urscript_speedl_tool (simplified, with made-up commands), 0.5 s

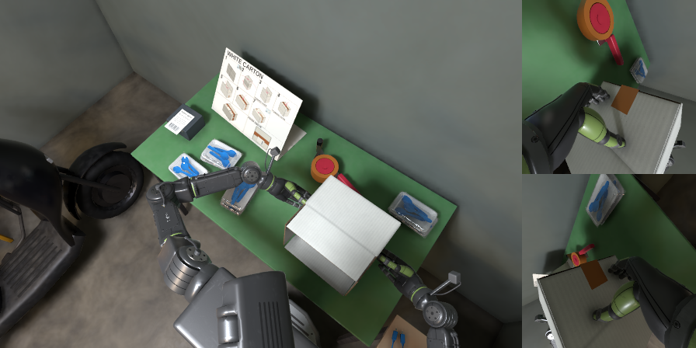R 303 1107 277, -74 1 67, 35 86 37, 87, tips 16 -2 125, 21 97 125, 4 103 125, -12 98 121, -28 98 106. L 88 1110 463, 76 1 -65, -33 -86 -40, 87, tips 15 4 125, 21 -97 125, 4 -99 126, -12 -99 121, -28 -99 105. Base. Camera 1311, -6 89 46, 100 7 0

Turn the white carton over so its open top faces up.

right: speedl(in_tool([-0.029, 0.052, 0.047, -0.02, -0.02, 1.42]), a=5)
right: rq_move(66)
right: set_thumb([-0.003, 0.019, 0.003])
right: set_index([0.000, -0.009, 0.002])
right: set_middle([0.000, 0.007, -0.004])
right: set_ring([0.000, 0.000, 0.000])
right: set_little([0.000, 0.000, 0.000])
left: speedl(in_tool([-0.031, -0.049, -0.049, 0.01, 0.03, -1.43]), a=5)
left: rq_move(66)
left: set_thumb([-0.003, -0.003, 0.000])
left: set_index([0.000, 0.008, 0.002])
left: set_middle([0.000, 0.000, 0.000])
left: set_ring([0.000, 0.000, 0.000])
left: set_little([0.000, 0.000, 0.000])
set_base([0.000, 0.000, 0.000])
